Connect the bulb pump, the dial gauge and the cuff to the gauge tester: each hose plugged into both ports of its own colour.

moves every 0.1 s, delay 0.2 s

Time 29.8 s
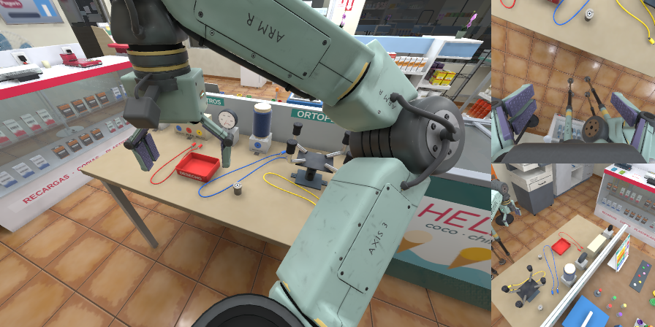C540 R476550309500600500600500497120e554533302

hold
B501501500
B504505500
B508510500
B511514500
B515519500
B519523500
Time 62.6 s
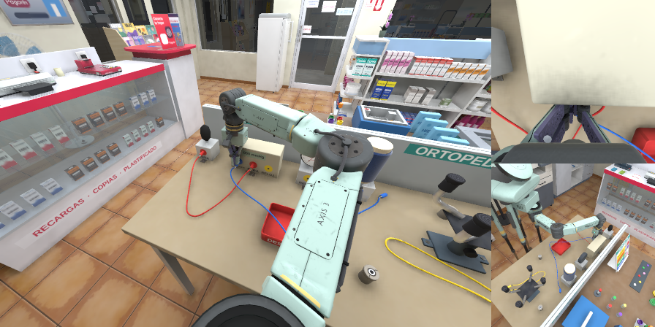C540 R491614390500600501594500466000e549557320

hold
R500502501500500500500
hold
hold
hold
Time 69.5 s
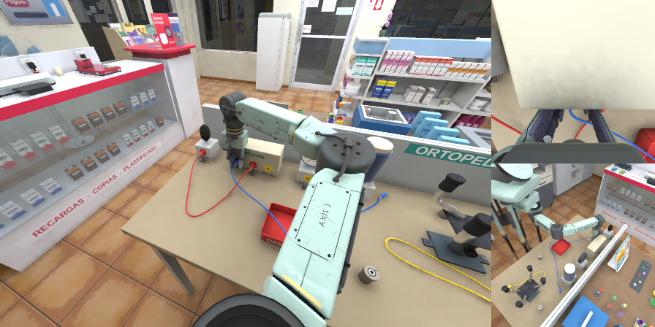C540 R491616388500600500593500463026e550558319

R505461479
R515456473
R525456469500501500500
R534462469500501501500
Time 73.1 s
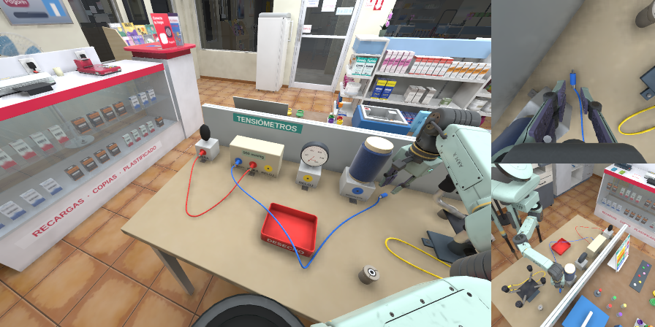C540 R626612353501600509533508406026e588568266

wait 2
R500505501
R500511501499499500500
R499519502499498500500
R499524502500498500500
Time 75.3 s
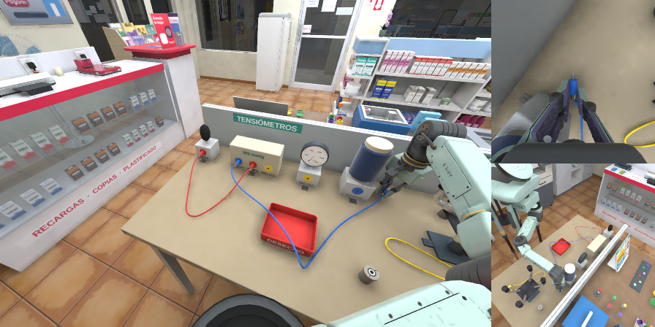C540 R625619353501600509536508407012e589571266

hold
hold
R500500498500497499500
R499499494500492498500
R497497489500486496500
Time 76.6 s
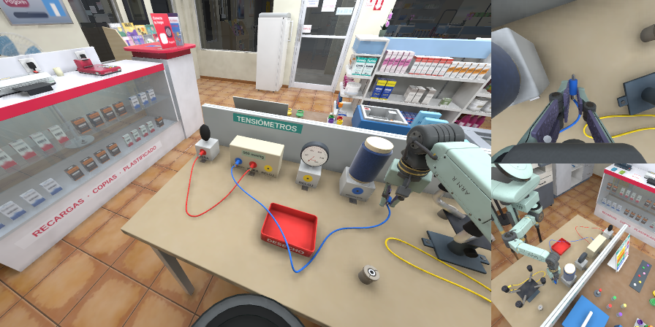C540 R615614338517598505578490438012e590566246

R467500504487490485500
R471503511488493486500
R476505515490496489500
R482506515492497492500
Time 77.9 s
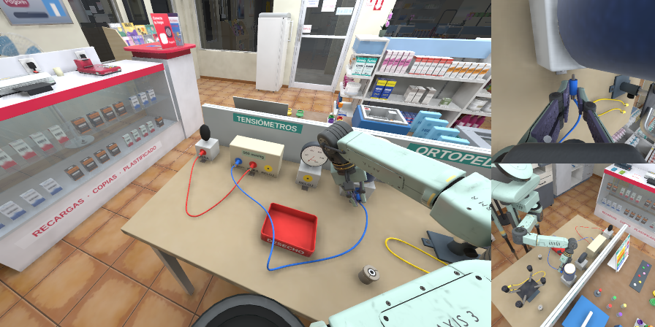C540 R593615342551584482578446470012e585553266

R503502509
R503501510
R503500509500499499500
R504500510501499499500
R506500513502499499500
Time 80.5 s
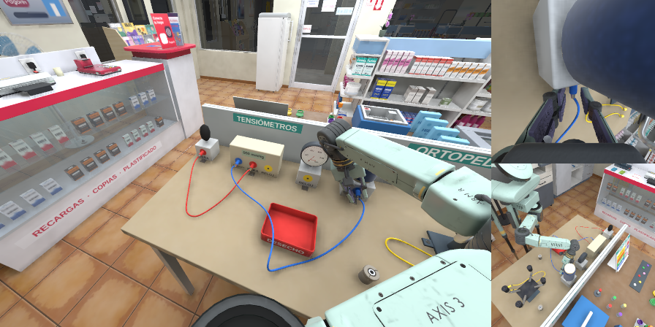C540 R595616347552584483578445471026e584554270

R493479483504517509500
R495479478508528515500
R494482479513536519500e503493474
R493484481516540519500
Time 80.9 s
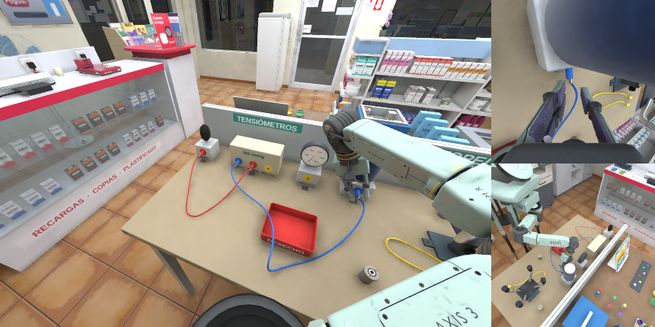C540 R591609342542588479577453456027e584552267

R493485484518540516500
R494488486516535512500
R495489489514527508500
R496492492509517505500
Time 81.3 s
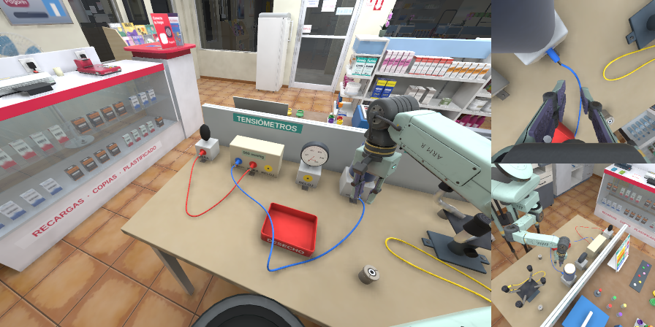C540 R588601334505599491542489410026e586551250

R498495495505510502500
R499498498502504501500
R500499499
hold
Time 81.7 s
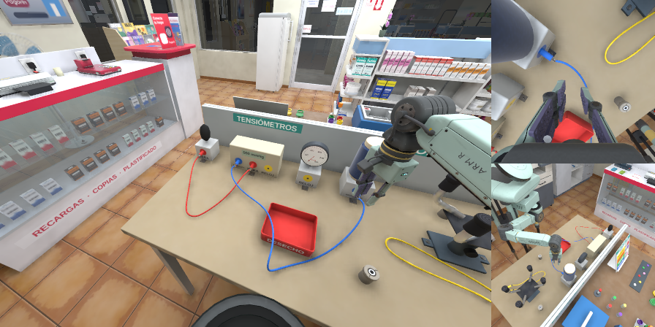C540 R587599331500600500526499403027e587552243

hold
hold
B496502500
B485506500
B470512500
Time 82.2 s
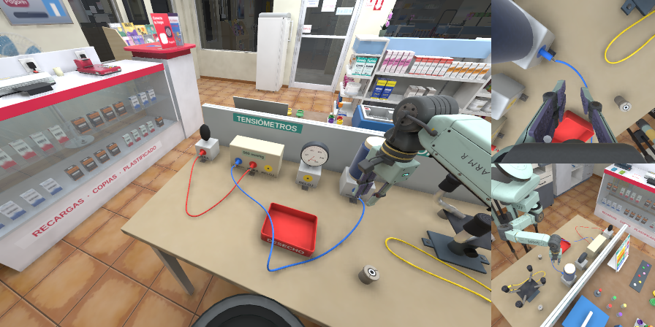C540 R587599331500600500526500403027e586552241

B457516500
B451519500
B453518500
B460516500
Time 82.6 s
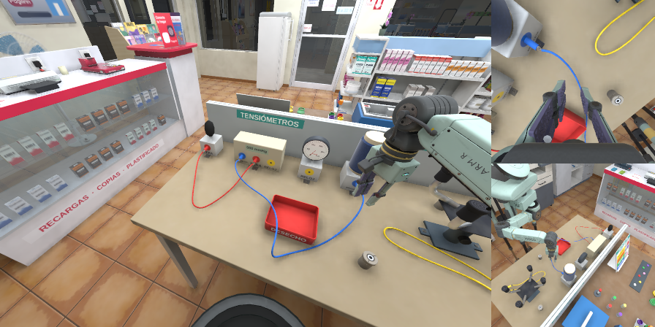C540 R587599331500600499526500403027e587552242

B473511500
hold
hold
hold
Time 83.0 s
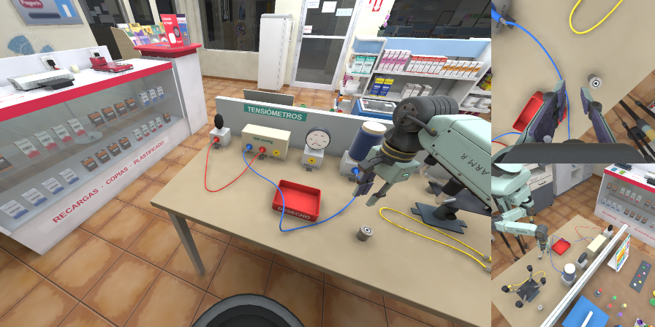C540 R587598331500600500526500403027e587552242

hold
hold
hold
hold
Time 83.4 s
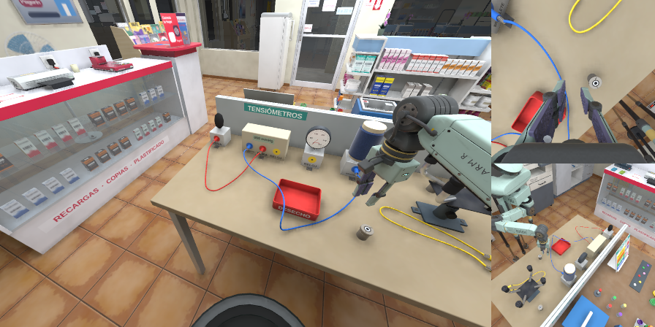C540 R587599331500600500526500403027e587552242

R503496493
R508492485
R518487474
R529483465
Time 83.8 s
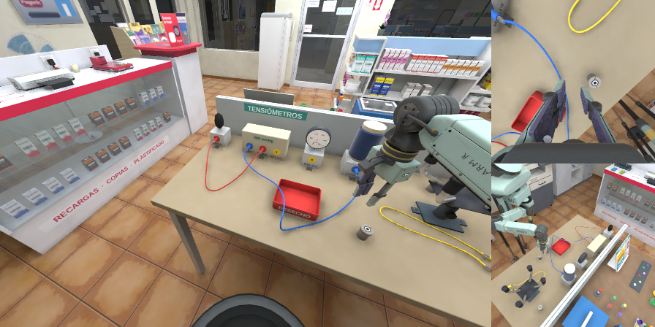C540 R588597329500600500525500403027e586552239

R540482461500501500500
R546485462500504500500
R552489464501513500500
R555494468502522500500
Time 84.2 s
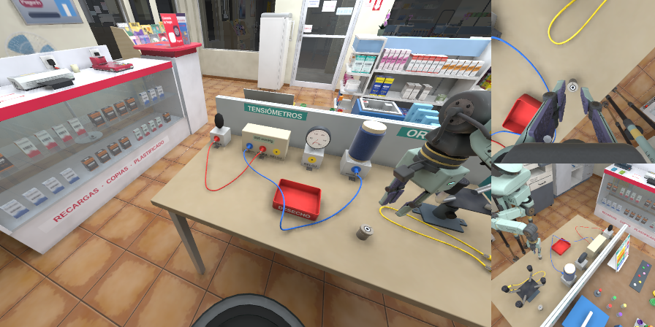C540 R599591317500600500525500403027e585551230

R558500473502528499500
R558505478503530498500
R559511482503531497500
R559516486502531497500
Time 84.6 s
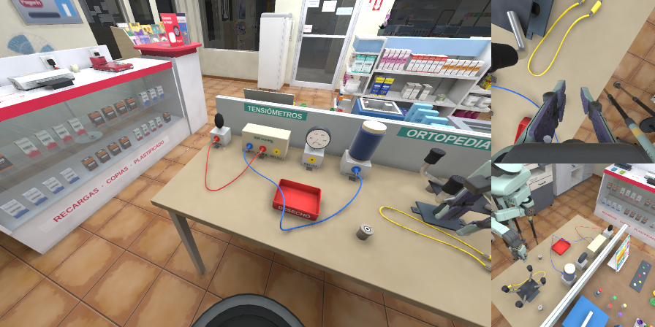C540 R622588302500600503497503400027e583552223

R557524492502530497500
R553530498502529496500
R546533502501527496500
R536532506501522497500
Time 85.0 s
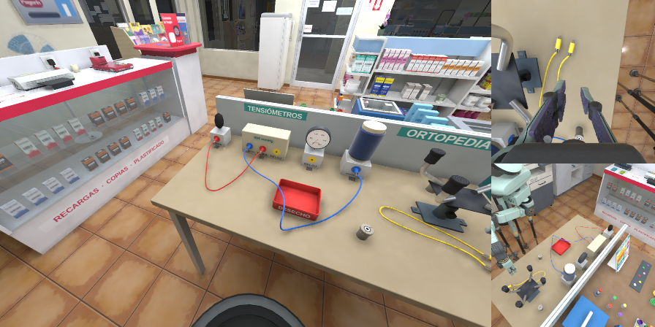C540 R650597295505600506449508415027e587557230

R526528508501515497500
R517521508500507498500
R509513506500502498500
R504507504
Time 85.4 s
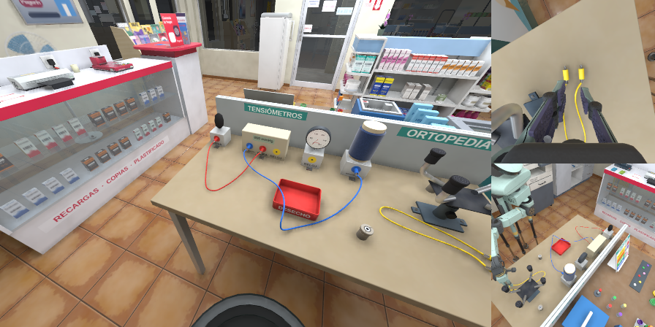C540 R664608297509599505428510431027e589562237

hold
R500501501
hold
hold
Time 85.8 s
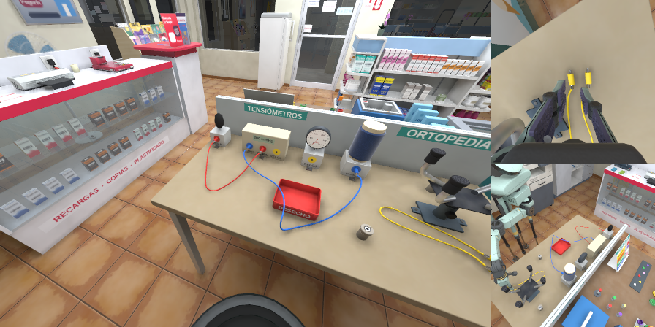C540 R666612298511599505427511433027e589564240

hold
R500504501
R501510502501500501500
R503519504
R504523505501500501500
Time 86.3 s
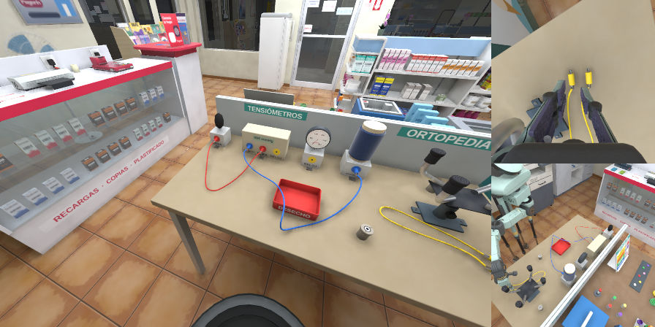C540 R666612299511599505427511433027e590564240

R503522504
R502516501
R501510500
R500505500500500500474
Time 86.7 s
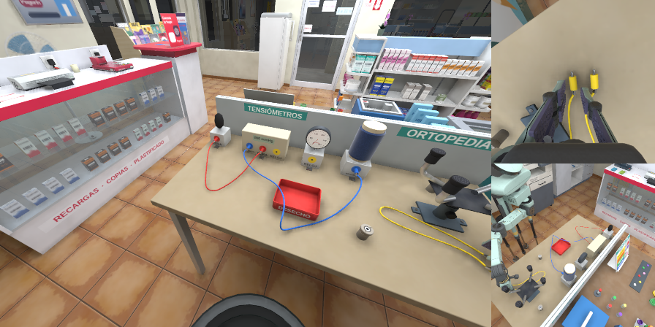C540 R667621300509599506427511433026e590569242

R500502501
hold
hold
hold
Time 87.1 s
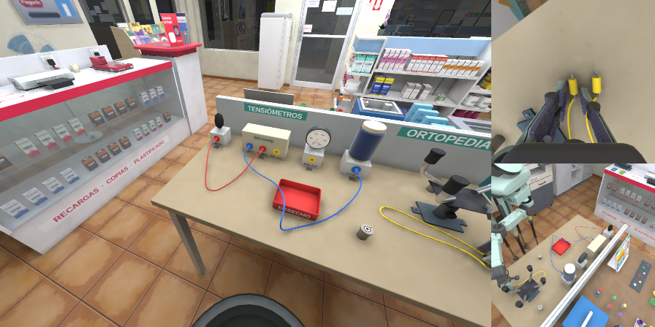C540 R668624300509599506427511433019e591570242

R499498500
R499496500
R499491499
R499488499
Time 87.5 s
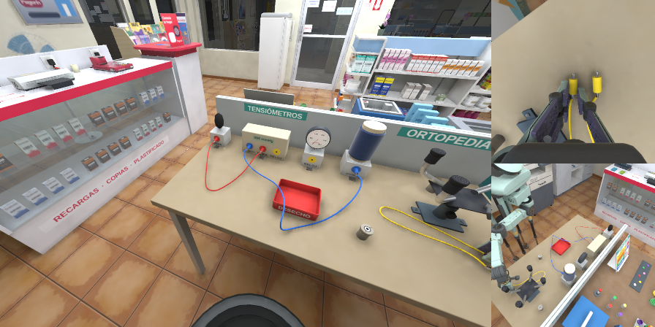C540 R667624301509599506427511433013e591570242

R499488499
R499490500
R499494500
R500498500
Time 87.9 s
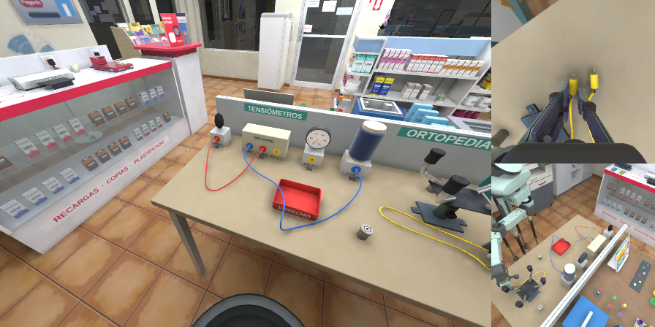C540 R667619300509599506427511433012e590568241

hold
hold
R494495500
R487488500500499500500
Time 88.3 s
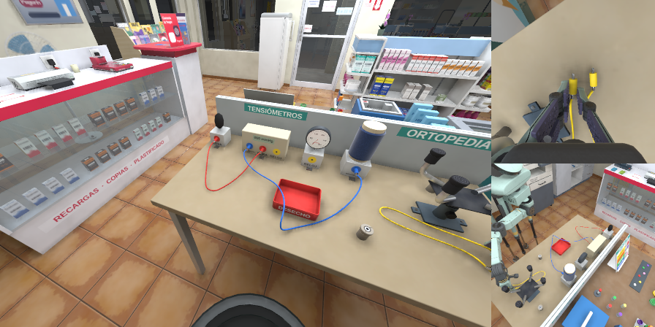C540 R667618300509599506427511433012e590567242

R475478501500498500500
R464471502500495501500
R456465503499487501500
R450463505499478501500
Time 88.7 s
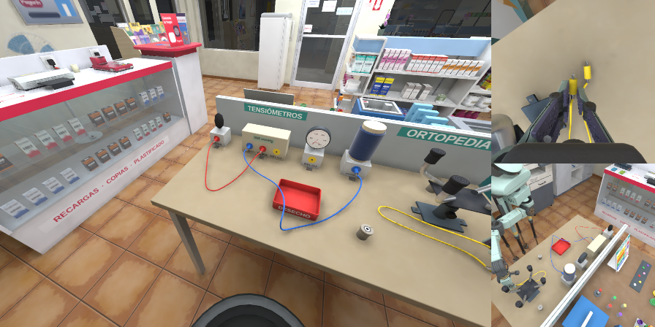C540 R661613300510599506428511432012e589564236

R449466509499473501500
R447469513498471502500
R446475518498471502500
R445480523498472501500
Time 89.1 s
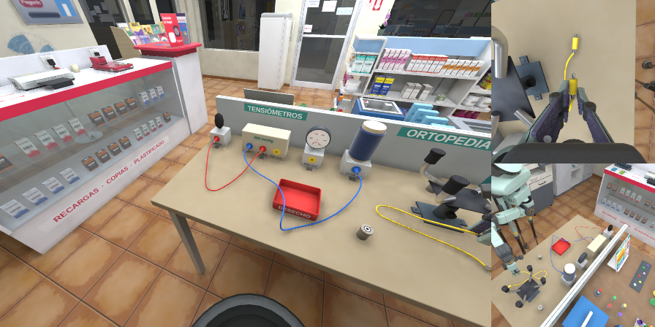C540 R638597303508599508454510412012e585555225

R448487528498472501500
R448493535498471501500
R451500540498472500500
R454505544499472500500
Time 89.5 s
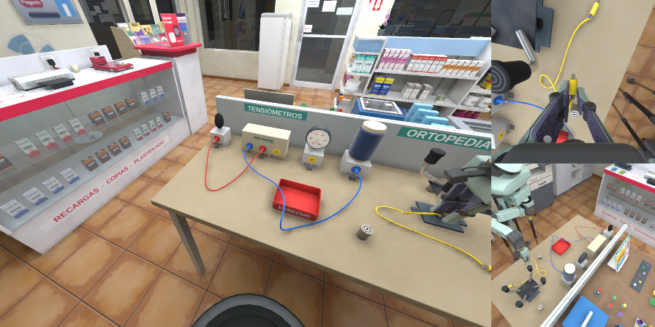C540 R618590312505600507488507401012e584552226

R460509544499472500500
R463513546499472500500
R465517549500472499500
R467519550500473499500
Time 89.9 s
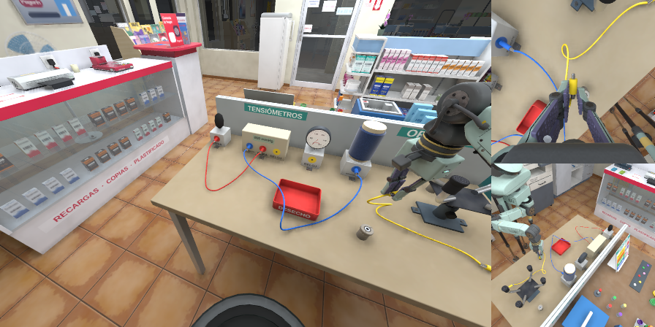C540 R599591330502600505530504405012e587553240

R469521550500472499500
R471521549500473498500
R473522550500473498500
R475522550500474498500
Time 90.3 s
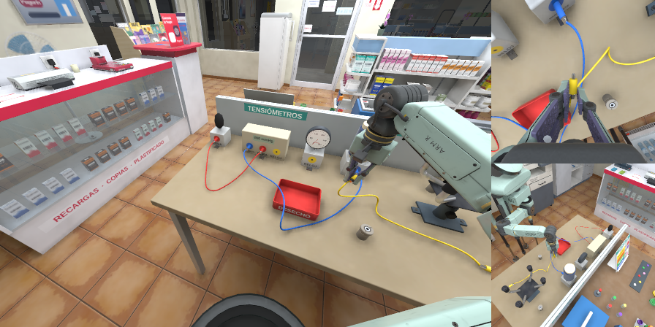C540 R584599351501600505566503425012e587557260

R477522548501477499500
R480521544501482499500
R485517535501490499500
R489513527
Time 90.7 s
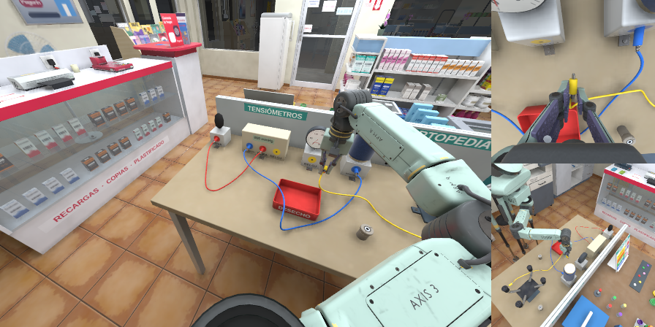C540 R573609373501600504590501456012e582562281

R494507516
R498503508
R500501502
hold
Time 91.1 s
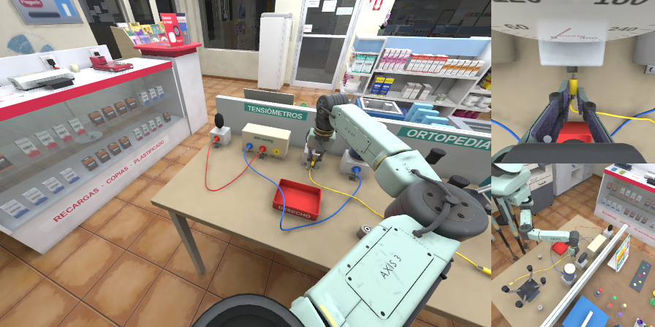C540 R568615385502600505593500464012e577565293

R500500500
hold
hold
hold
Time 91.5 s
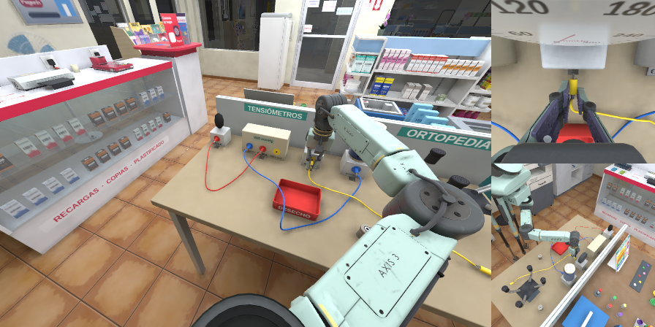C540 R567615385502600505593500464012e577565293

hold
hold
hold
R501500503500499500500
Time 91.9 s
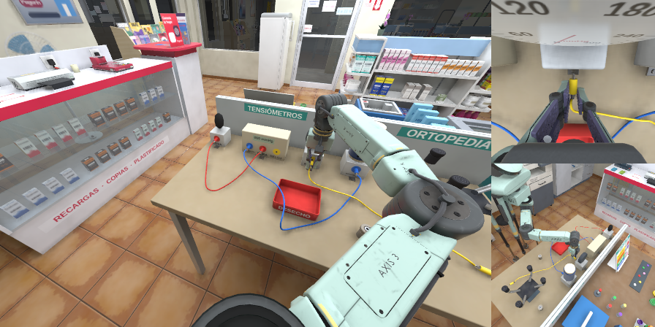C540 R567615385502600505593500464012e577565293

R503500506
R503501507501499500500
R503500508
R504500510501500499500
R505500513502500499500
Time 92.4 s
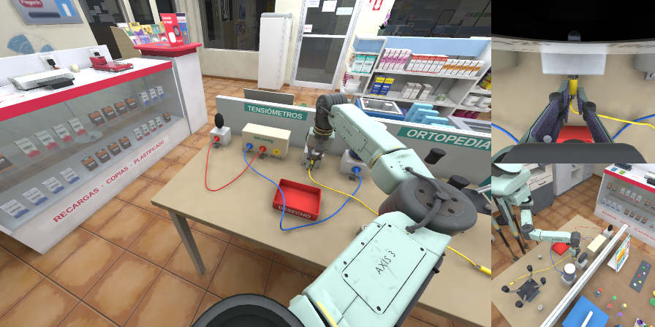C540 R568615387502600506594500465012e576566295

R506500514
R506500515505500499500
R506501515
hold
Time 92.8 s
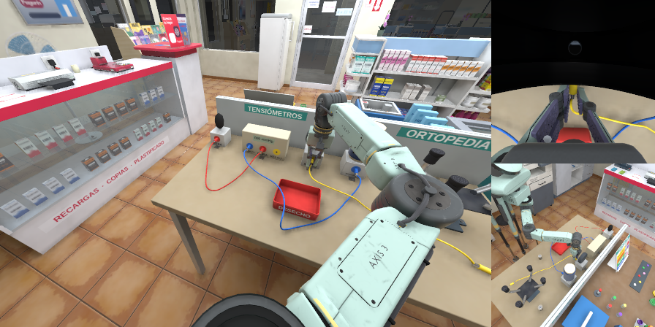C540 R569615390501600504594500466012e574566298

R503500507503501498500
R502500503502501499500
R500500500
R500500498501500500500
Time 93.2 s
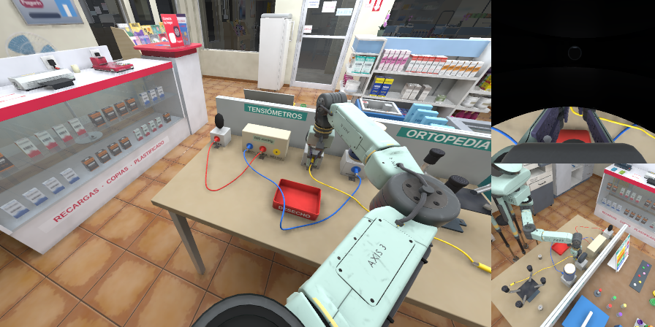C540 R570615391502600505594500465012e574566298

R500500498
hold
hold
R499500498500500500514
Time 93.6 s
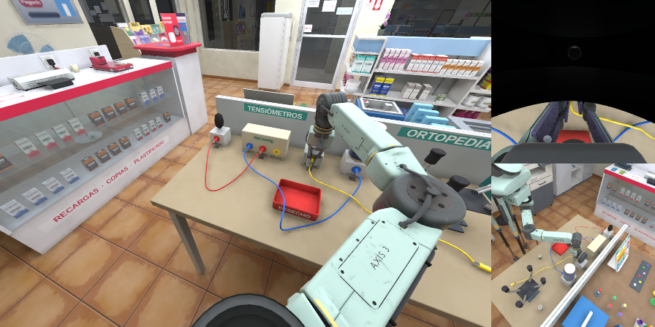C540 R569615390502600506594500465012e574566297

hold
hold
hold
R500500500
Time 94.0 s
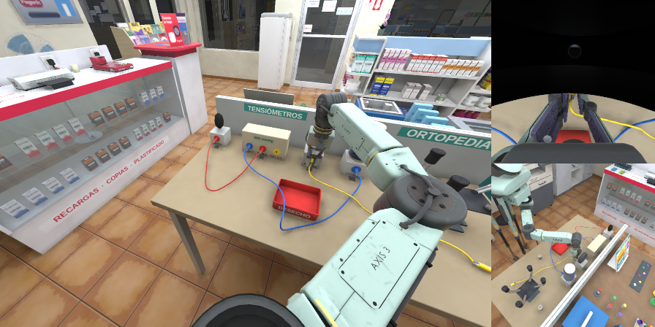C540 R569615390502600506594500465017e575566296

hold
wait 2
R499493497
R497486491500501500500
R496477479500505500500
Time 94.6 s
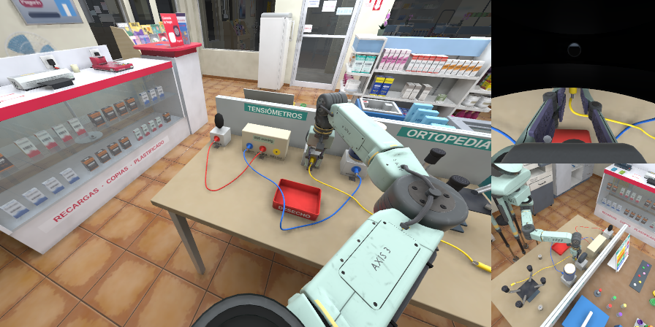C540 R569615389502600506594500465026e575566296

R495473466499510500500
R497470454499517500500
R501471449499522500500
R507473445499525501500
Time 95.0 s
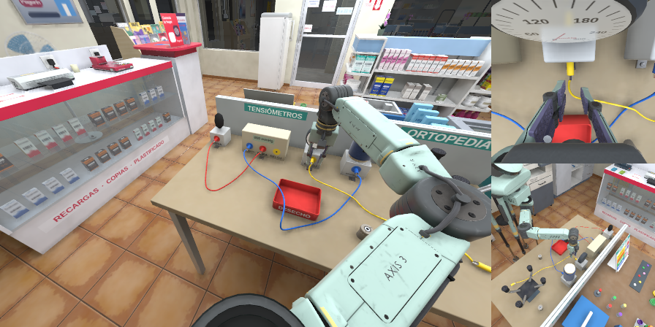C540 R567606381502600506591500459026e578561289

R512476444499526501500
R517479445499526501500e508484449
R521481445498526502500e505485447
R526484447498525502500
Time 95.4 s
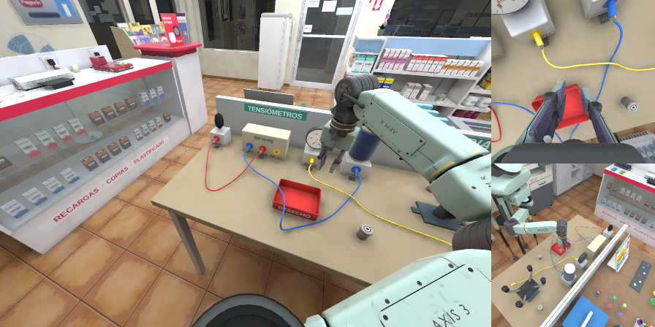C540 R570595359504600505572500430026e584553269

R530487449499526501500
R534490449499526501500
R537492451499526501500
R541496454499526501500
